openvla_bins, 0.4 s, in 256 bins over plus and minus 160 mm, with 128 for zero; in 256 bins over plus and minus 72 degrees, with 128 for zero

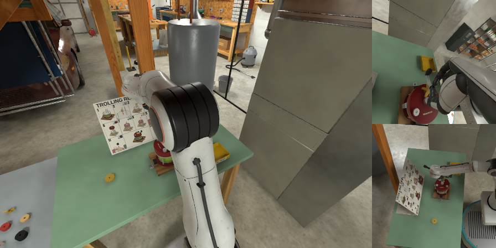R -71 50 788, -3 78 63, 100 7 -3, 1, tips 24 49 155, 26 80 157, 9 63 92, -14 58 82, -31 58 74. Base. Camera 722, 0 -77 -63

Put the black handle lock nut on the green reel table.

130 127 129 127 64 76 0 128 128 128 128 128 128 128 128 127 128 129 127 128 129 127 128 128 128
